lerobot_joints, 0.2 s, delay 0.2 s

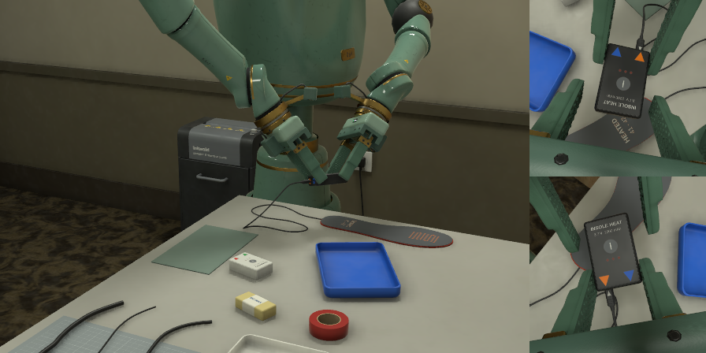R joints 21 81 -86 124 -15 -34 -118, 262 -320 104, 53 25 -81, 76 -56 32, 42. L joints 48 -18 -94 52 87 -44 120, 291 -282 105, -15 -66 -74, -76 55 -35, 64. Torso joints 439. Camera 958 -1458 541, -55 77 -31, 81 58 0
{"right_j1.pos": 20.8, "right_j2.pos": 81.4, "right_j3.pos": -86.2, "right_j4.pos": 124.1, "right_j5.pos": -14.7, "right_j6.pos": -34.5, "right_j7.pos": -118.4, "right_grip.pos": 38, "left_j1.pos": 48.4, "left_j2.pos": -18.1, "left_j3.pos": -93.6, "left_j4.pos": 52.4, "left_j5.pos": 87.3, "left_j6.pos": -43.9, "left_j7.pos": 119.6, "left_grip.pos": 58, "t1.pos": 438.6}

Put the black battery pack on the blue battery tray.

{"right_j1.pos": 20.9, "right_j2.pos": 81.4, "right_j3.pos": -86.2, "right_j4.pos": 124.2, "right_j5.pos": -14.6, "right_j6.pos": -34.6, "right_j7.pos": -118.5, "right_grip.pos": 29, "left_j1.pos": 52.0, "left_j2.pos": -11.3, "left_j3.pos": -94.1, "left_j4.pos": 65.2, "left_j5.pos": 84.5, "left_j6.pos": -46.1, "left_j7.pos": 129.0, "left_grip.pos": 58, "t1.pos": 438.6}
